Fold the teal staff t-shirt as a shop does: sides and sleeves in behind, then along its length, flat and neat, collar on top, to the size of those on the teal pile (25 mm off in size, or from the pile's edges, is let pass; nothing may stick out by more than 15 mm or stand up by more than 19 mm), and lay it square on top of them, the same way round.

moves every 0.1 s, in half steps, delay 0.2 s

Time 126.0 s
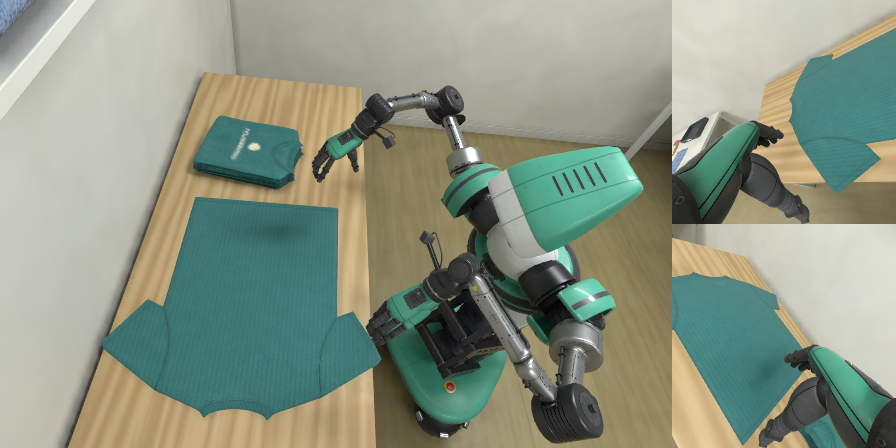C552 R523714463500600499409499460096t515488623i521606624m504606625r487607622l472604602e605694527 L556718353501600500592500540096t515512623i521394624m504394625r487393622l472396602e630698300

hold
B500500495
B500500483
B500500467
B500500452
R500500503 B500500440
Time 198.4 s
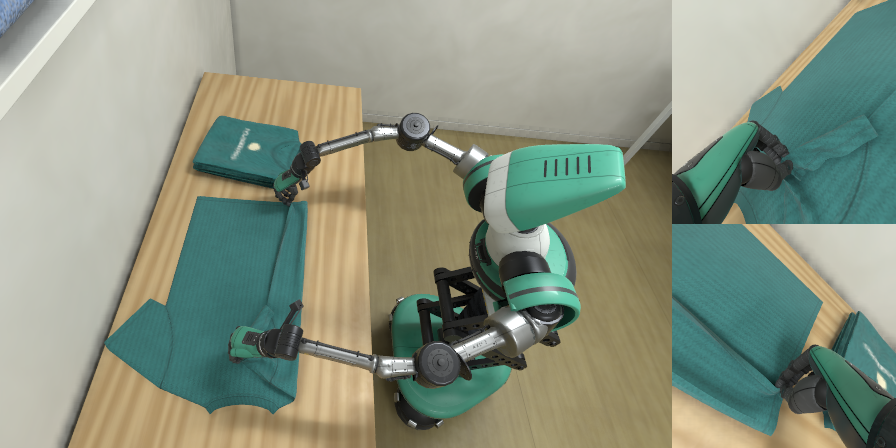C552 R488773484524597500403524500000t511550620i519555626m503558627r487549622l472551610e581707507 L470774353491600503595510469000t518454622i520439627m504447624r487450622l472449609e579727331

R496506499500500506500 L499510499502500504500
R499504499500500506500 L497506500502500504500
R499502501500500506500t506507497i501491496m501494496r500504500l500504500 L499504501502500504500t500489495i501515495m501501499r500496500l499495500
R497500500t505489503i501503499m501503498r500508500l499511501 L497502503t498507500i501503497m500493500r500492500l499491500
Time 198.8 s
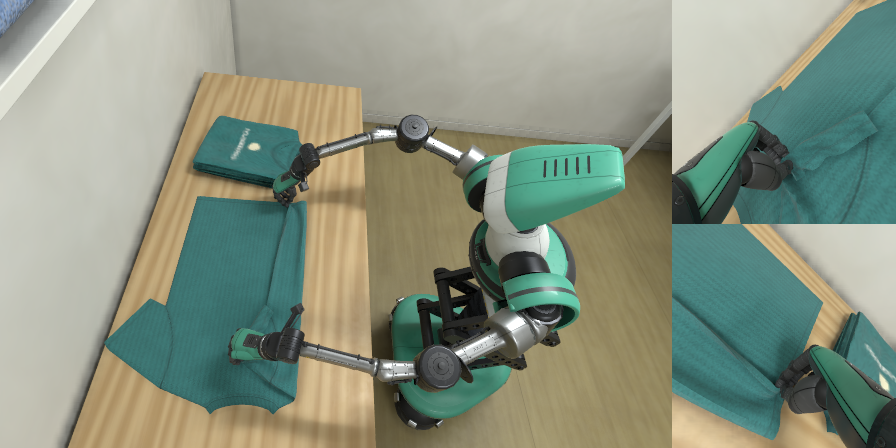C552 R487774484522598500402522500000t511550620i519555626m503558627r487549622l472551610e580709508 L469776353488599504594512469000t518454622i520439627m504447624r487450622l472449609e580728329

R494500500500500506500t504477504i501511499m500509498r500519501l500519500 L496500502500500503500t497519502i501494498m500487500r500481501l500483500
R493500499500500506500t504474505i500513500m500509499r500514500l500514500 L493498502500500503500t496521503i500492499m500487501r500486500l500487500
R494500500500500506500t502481502r500510500l501508499 L494500503l501492500
R494498500499500504500t501493501i500504501 L494498503503500503500t500506501m500497501r500498499l501496500
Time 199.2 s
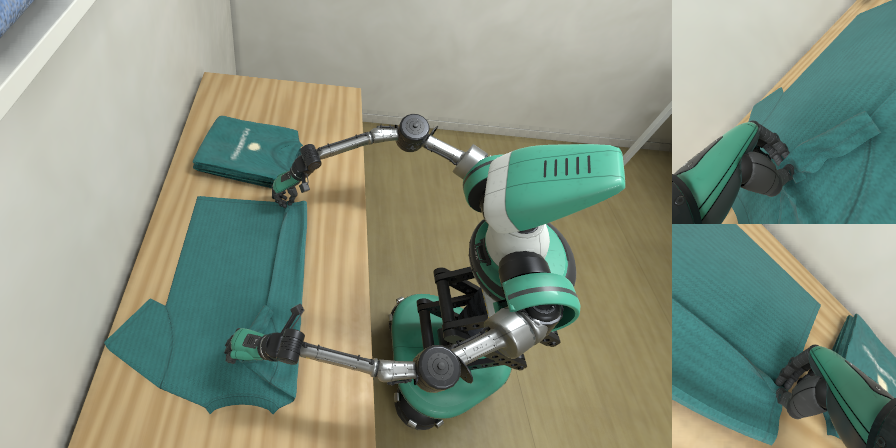C552 R486775484518598500402518500011t514536623i521561625m504563625r487562622l472565610e581709508 L468777353486599504594515469012t516465623i521438625m504437624r487437622l472436610e580729329

R494498500499500504500t500499500m501500500 L493498502t500501500i500499500
R494498500500500506500t500502500i500499500m500499500 L494500500500500503500i500501500
R494500500500500506500 L494500503t500499500i500501500m500501500
R494500500 L496500502
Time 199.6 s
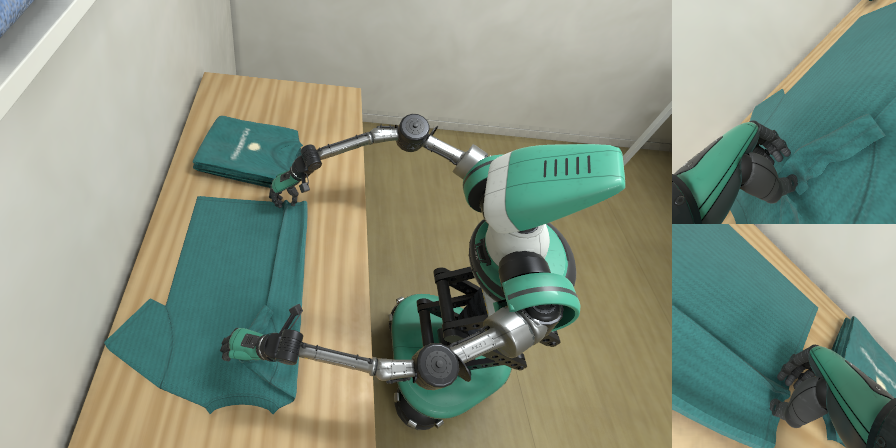C552 R484775484515599500401515500028t515525624i521568626m504568625r487568622l472569609e581709509 L467777354484599506594517470028t515474624i521432626m504432626r487433621l473430609e580729331

R497500500500500503500
hold
hold
R501498499
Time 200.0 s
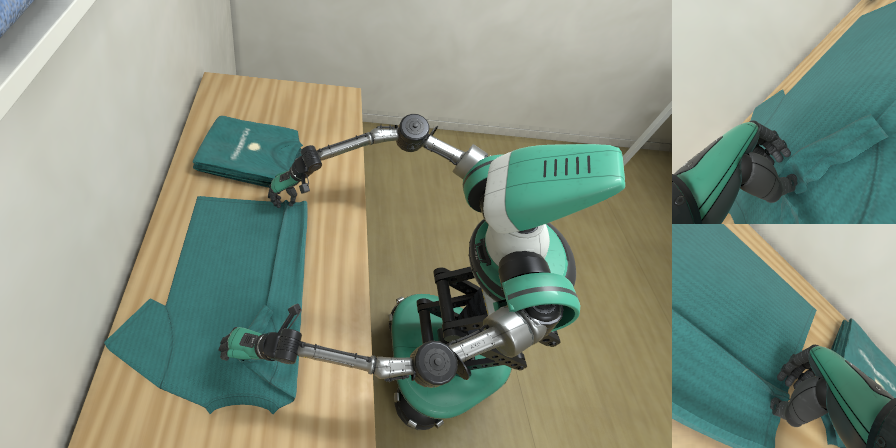C552 R483775484512599500401512500026t515526624i521567625m504567625r487568622l472569609e581709509 L466777354484599505594517469026t515474624i521433626m504433626r487433621l473430609e579729332

hold
R500500500 L500498500501500501500
R499500501500500503500 L497498500
R497502500500500506500 L496498502503502506500
R494502500500500508500 L493498504503502508500
R490504502499500513500 L492498503503502511500
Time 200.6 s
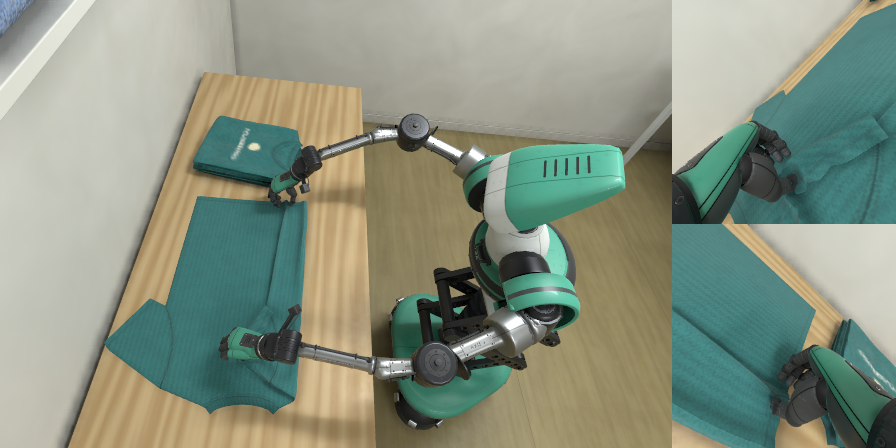C552 R483775484511599500401511500026t515526624i521567625m504567625r487568622l472569609e581709509 L466777354483598506594518469026t515474624i521433626m504433626r487433621l473430609e579730332

R487504502499500516500 L489498506503504511500
R486504500499500516500 L486498506505504513500
R484500499500500517500 L485498507506504514500
R483500500500500517500 L485498507506504514500
